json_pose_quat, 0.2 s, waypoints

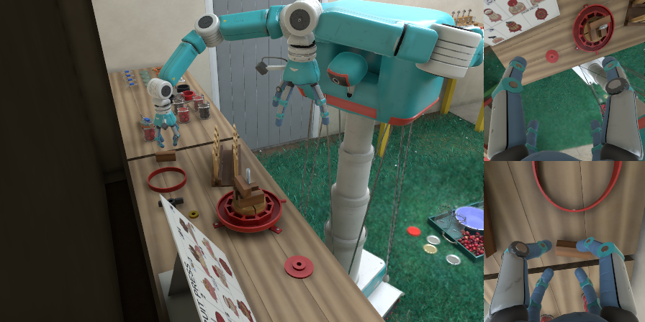R 436 -557 916, 0 2 -100, 18 -98 -2, 51, tips 0 -32 123, 32 0 123, 0 32 123, -33 0 123. L 480 96 1261, 0 0 -100, 0 -100 0, 126, tips 0 73 123, 73 0 123, 0 -73 123, -73 0 123. Base. Camera 1167 614 1664, -58 -61 -53, -71 71 -3
{"right": {"position": [0.436, -0.557, 0.916], "rotation": [0.009, -0.996, -0.091, -0.001], "gripper": 0.051, "thumb": [0.000, -0.032, 0.123], "index": [0.032, 0.000, 0.123], "middle": [0.000, 0.032, 0.123], "ring": [-0.033, 0.000, 0.123]}, "left": {"position": [0.480, 0.096, 1.261], "rotation": [0.000, 1.000, 0.000, -0.001], "gripper": 0.126, "thumb": [0.000, 0.073, 0.123], "index": [0.073, 0.000, 0.123], "middle": [0.000, -0.073, 0.123], "ring": [-0.073, 0.000, 0.123]}, "base": [0.000, 0.000, 0.000]}

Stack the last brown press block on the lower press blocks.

{"right": {"position": [0.445, -0.579, 0.906], "rotation": [0.006, -0.999, -0.042, -0.003], "thumb": [0.000, -0.033, 0.123], "index": [0.031, 0.000, 0.123]}, "base": [0.001, 0.000, 0.000]}
